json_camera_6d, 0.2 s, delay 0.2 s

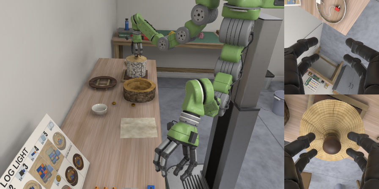R -44 -318 1783, -3 88 48, -34 -46 82, 59, tips 19 -38 146, 18 37 146, -18 38 146, -18 -39 146. L 86 229 685, -34 94 -5, 84 33 43, 51, tips 18 33 147, 18 -33 147, -18 -33 147, -18 33 147. Base. Camera 779, 3 -88 -48
{"right": {"position": [-0.044, -0.318, 1.783], "rotation": [-0.941, 0.137, -0.311, -0.338, -0.459, 0.821], "gripper": 0.059, "thumb": [0.019, -0.038, 0.146], "index": [0.018, 0.037, 0.146], "middle": [-0.018, 0.038, 0.146], "ring": [-0.018, -0.039, 0.146]}, "left": {"position": [0.086, 0.229, 0.685], "rotation": [-0.422, -0.104, 0.901, 0.840, 0.330, 0.431], "gripper": 0.051, "thumb": [0.018, 0.033, 0.147], "index": [0.018, -0.033, 0.147], "middle": [-0.018, -0.033, 0.147], "ring": [-0.018, 0.033, 0.147]}, "base": [0.000, 0.000, 0.000]}

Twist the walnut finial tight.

{"right": {"position": [-0.044, -0.321, 1.781], "rotation": [-0.941, 0.138, -0.310, -0.338, -0.459, 0.822], "gripper": 0.061, "thumb": [0.018, -0.038, 0.146], "index": [0.018, 0.039, 0.146], "middle": [-0.018, 0.039, 0.147], "ring": [-0.018, -0.039, 0.147]}, "left": {"position": [0.086, 0.228, 0.686], "rotation": [-0.422, -0.105, 0.901, 0.839, 0.330, 0.432], "gripper": 0.051, "thumb": [0.018, 0.033, 0.147], "index": [0.018, -0.033, 0.147], "middle": [-0.018, -0.033, 0.147], "ring": [-0.018, 0.033, 0.147]}, "base": [0.000, 0.000, 0.000]}
